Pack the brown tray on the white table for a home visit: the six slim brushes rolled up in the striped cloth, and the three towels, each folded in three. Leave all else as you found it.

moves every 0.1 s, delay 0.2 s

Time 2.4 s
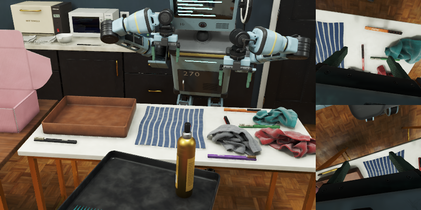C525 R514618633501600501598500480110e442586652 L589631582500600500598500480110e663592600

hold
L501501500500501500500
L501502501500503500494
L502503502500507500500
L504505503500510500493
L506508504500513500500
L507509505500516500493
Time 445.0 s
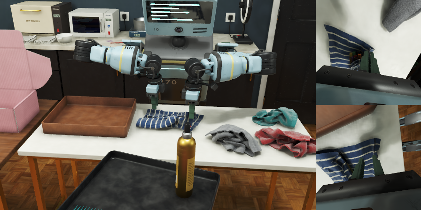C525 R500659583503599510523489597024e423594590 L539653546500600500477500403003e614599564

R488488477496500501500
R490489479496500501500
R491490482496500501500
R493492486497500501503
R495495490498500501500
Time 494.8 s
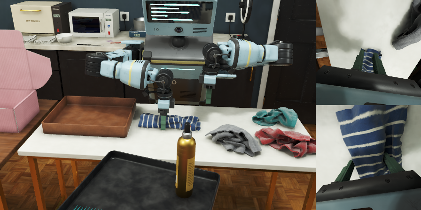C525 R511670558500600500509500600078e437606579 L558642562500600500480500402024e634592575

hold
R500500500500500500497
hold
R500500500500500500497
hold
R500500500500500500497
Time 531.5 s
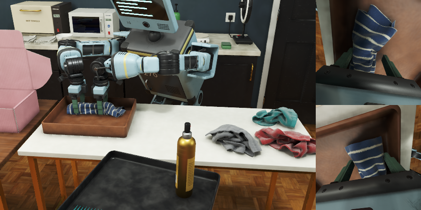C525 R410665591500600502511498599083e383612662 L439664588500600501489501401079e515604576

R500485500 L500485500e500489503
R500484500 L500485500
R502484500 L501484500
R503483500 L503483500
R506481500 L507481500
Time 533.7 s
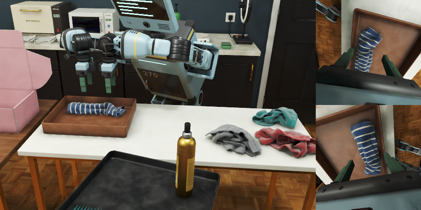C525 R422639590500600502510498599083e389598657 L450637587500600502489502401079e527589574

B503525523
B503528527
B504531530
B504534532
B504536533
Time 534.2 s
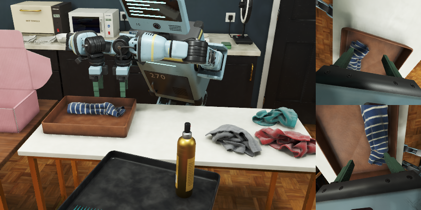C525 R440639576500600502503498600083e402598640 L469637575500600502497502400079e546589568

B504537535
B504537536
B504537536
B505537535
B505536534
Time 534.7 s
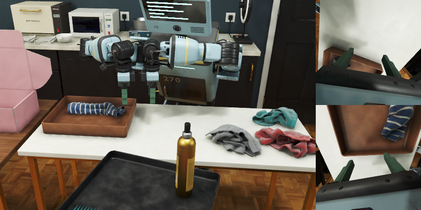C525 R472639555500600502490498599083e426598614 L500637558500600502510502401079e578589562

B504534533
B503531530
B503528527
B503525524
B503521521
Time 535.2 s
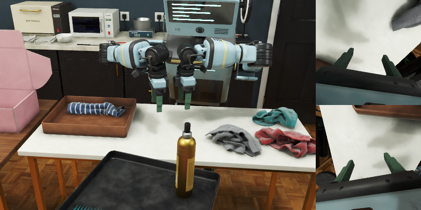C525 R505639540499600502477498597083e452598592 L533637546499600502523502403079e609589559

B502517516
B502513512
B501508507
hold
hold
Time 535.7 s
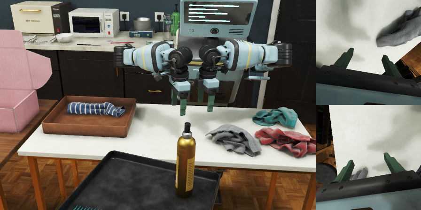C525 R525639533499600502470498596083e468598581 L552637541499600502530502404079e627589560

hold
hold
hold
hold
hold
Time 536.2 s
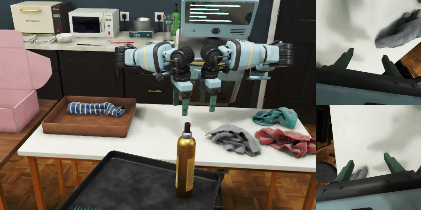C525 R526639532499600502470498595083e469598581 L553637541499600502530502405079e628589560

R502501500500502500497 L504500497500502500497
R506503499500504500494 L510501492500504500494
R511505498500507500494 L518502486500507500494
R515506498499510500494 L524502480499509500494
R518508498499512500494 L531502475499512500494
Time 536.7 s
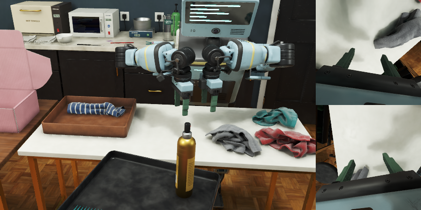C525 R527639532499600502473498596077e470598580 L555638540499600502527502404073e630589559

R521510498499514499494 L535503472499514499494e523504499
R522511497499514499494 L536504470499514499494
R521510497499513500494 L534505470499513500494
R520511498500512500494 L531508471500512500494
R520512498500510500494 L529510471500510500494
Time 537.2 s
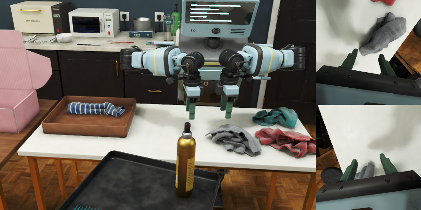C525 R537644531500600500495500600062e476599577 L571639526500600500505500400058e641592558

R518513498500509500494e514503494 L526512472500509499494
R516513498500508500494e512500496 L524513473499508499494
R515511499500507499494e512502495 L520512476499507500494
R513509499500505499494 L517509479500505500494
R509507499500504500494 L513507485500504500494
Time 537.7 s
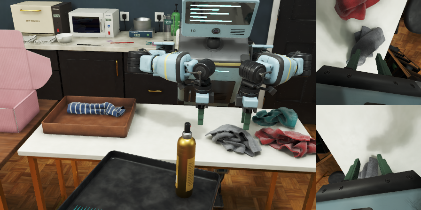C525 R547651530500600500514500599047e484601573 L586645510500600500486500401043e647599557

R505505499500502500494 L508505491500503500494
R503502500500501500494 L504502496499501500496
R501501500500500500495 L501500499
hold
hold
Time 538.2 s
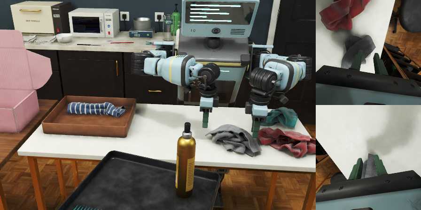C525 R552654529500600500521500598032e487602572 L592648503500600500479500402030e648601556

R499500501500502499500 L500500500501498500500
R499500501500505498500 L501501500502497501500
R499500501501508496500 L501502499503494502500
R500501502502511495500 L502503499504491503500
R499502503503515494500 L503503499505489504500
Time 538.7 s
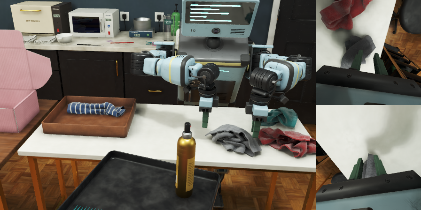C525 R552654530501600500524499597030e486603572 L592648503499600501482501402030e648601556

R499502503503517493500 L504503498506488505500e500503499
R499501502503517492500 L503503498506487505500e501502500
R499501502503517492497 L503503498506487504500
R498502503503517492500 L504503498506487504500
R498502502503518492500e483503507 L503503497506487505500
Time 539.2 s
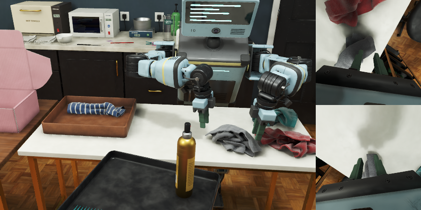C525 R551655531513599503549491587030e481605573 L594649502491599510502510401030e648603556

R499501502503518492500 L503504498506487505500
R499501502503517492500 L503504498506487504497
R499501502502517492500 L503502497506487504500
R498501502502517493500 L503503497506487505500
R498501501503517493500 L503503498506487505500
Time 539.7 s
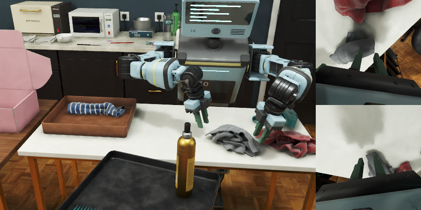C525 R551655532528596501572478566027e472608577 L596651501479596518524522406028e649607555

R499501501503517492500 L504503497506487505500
R498501501503517492500e485504509 L503503497506487505500
R498501501503517492500 L503503497506487504500
R498501501503517492500 L503503497506487504500
R498501502503518492500 L503503497506487505500
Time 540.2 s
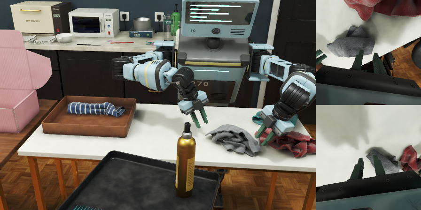C525 R550656533541591494585464539027e464611581 L597653499466591522544536418027e651611555

R498501501503518492500 L503503497506487505500
R498502501503517492500e489499509 L503502497506487505500
R498503501503517492500 L502504496507487504500
R499503500503516492500 L502506496507488504500
R501506499503515491500 L499509497507489504500e502505499
